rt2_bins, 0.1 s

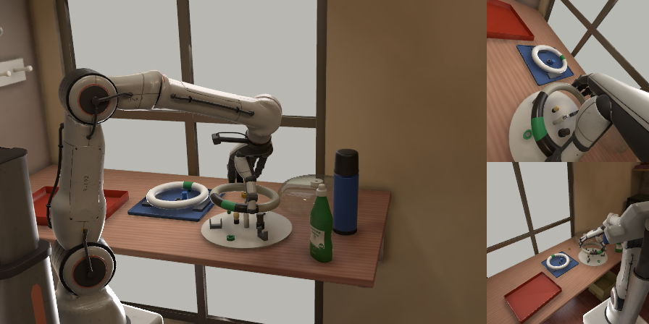R 514 -160 862, -2 1 -100, 77 64 -1, 136, tips 24 -35 164, 31 168 164, 6 169 166, -17 163 164, -39 156 140. Base. Camera -749 -806 1433, 85 43 -31, 44 -90 -3

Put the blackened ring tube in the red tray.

0 126 136 140 128 128 132 0 128 127 128 128 129 128 128 128 128 128 128 128 128 128 128 128 128 128
